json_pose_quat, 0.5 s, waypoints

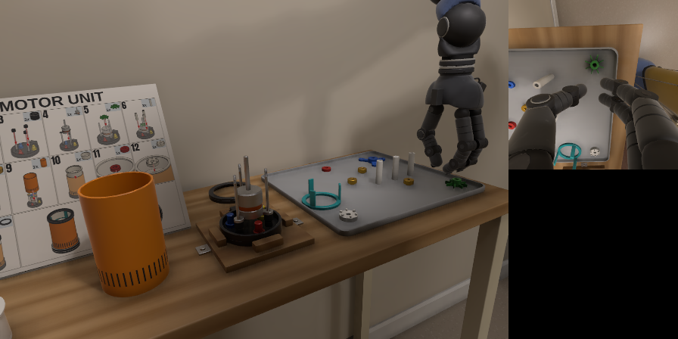R 355 -446 69, -1 0 -100, -90 43 1, 21, tips 0 -22 177, 15 21 178, -15 21 178. Base. Camera 163 308 307, 68 -66 -32, -71 -70 -7
{"arm": {"position": [0.355, -0.446, 0.069], "rotation": [0.004, 0.532, -0.847, -0.004], "gripper": 0.021, "thumb": [0.000, -0.022, 0.177], "index": [0.015, 0.021, 0.178], "middle": [-0.015, 0.021, 0.178]}, "base": [0.000, 0.000, 0.000]}

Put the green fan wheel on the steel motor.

{"arm": {"position": [0.342, -0.476, 0.057], "rotation": [0.004, 0.514, -0.858, 0.002], "thumb": [0.000, -0.022, 0.176], "middle": [-0.015, 0.021, 0.177]}, "base": [0.000, 0.000, -0.001]}
